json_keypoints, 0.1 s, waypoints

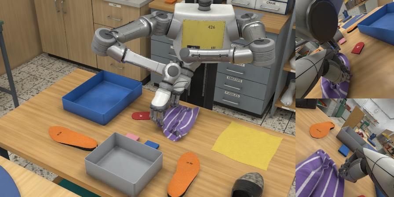R 598 -192 43, 2 -7 -100, 92 -40 4, 0, tips 17 43 134, 28 53 135, 6 53 135, -11 51 132. L 446 -137 42, 1 -8 -100, -89 44 -4, 0, tips 17 -41 135, 25 -53 135, 6 -52 136, -11 -52 132. Base. Camera 1933 -122 1051, -83 -8 -55, -9 100 0
{"right": {"points": [595.8, -184.4, 162.6, 588.5, -188.4, 42.4, 606.8, -196.4, 43.2], "thumb": [17.3, 43.0, 134.3], "index": [27.7, 52.9, 135.4], "middle": [5.9, 53.0, 135.4], "ring": [-11.0, 50.9, 131.7]}, "left": {"points": [445.1, -127.3, 162.0, 437.2, -132.6, 42.0, 455.1, -141.5, 42.9], "thumb": [16.8, -40.8, 135.2], "index": [25.2, -53.1, 135.4], "middle": [5.7, -52.2, 135.8], "ring": [-11.1, -51.7, 131.7]}, "base": [0.0, 0.0, 0.000]}

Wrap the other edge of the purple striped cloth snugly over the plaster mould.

{"right": {"points": [599.6, -174.4, 175.8, 592.5, -177.3, 55.6, 610.7, -185.5, 56.4], "thumb": [20.0, 64.7, 125.8], "index": [21.6, 40.3, 129.7], "middle": [5.5, 47.1, 132.4], "ring": [-11.0, 50.8, 131.7]}, "left": {"points": [448.3, -117.6, 172.6, 440.6, -122.6, 52.5, 458.6, -131.4, 53.4], "thumb": [19.4, -66.4, 125.4], "index": [21.8, -40.2, 130.0], "middle": [5.8, -45.0, 132.4], "ring": [-11.1, -51.6, 131.7]}, "base": [0.0, -0.4, 0.000]}
